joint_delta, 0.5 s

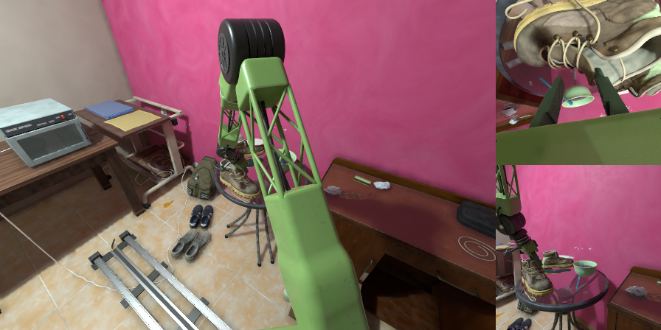R joints -16 40 112 111 -25 -54, 866 131 139, 39 -29 -87, 71 70 8, 52. Torso joints 537. Base. Camera 26 186 793, 80 -8 -59, -10 -99 0

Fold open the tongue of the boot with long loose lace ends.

R516485534354550656467 B500500500
